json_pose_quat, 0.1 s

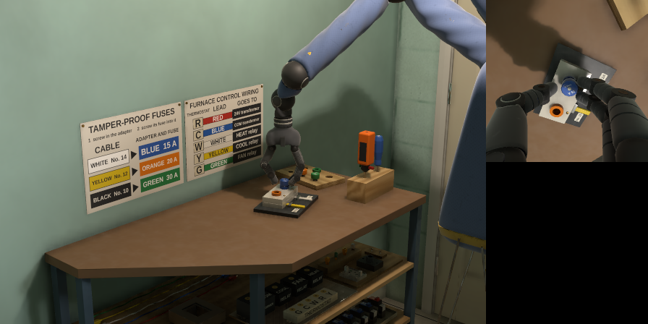R 760 87 80, -1 0 -100, -78 -63 1, 33, tips 0 -28 176, 15 27 178, -15 27 178. Camera -669 1781 808, 66 -69 -29, -73 -69 -1
{"arm": {"position": [0.760, 0.087, 0.080], "rotation": [0.002, 0.902, -0.431, -0.002], "gripper": 0.033, "thumb": [0.000, -0.028, 0.176], "index": [0.015, 0.027, 0.178], "middle": [-0.015, 0.027, 0.178]}}

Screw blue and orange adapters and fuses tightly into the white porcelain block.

{"arm": {"position": [0.759, 0.087, 0.080], "rotation": [-0.002, 0.979, -0.205, 0.000]}}
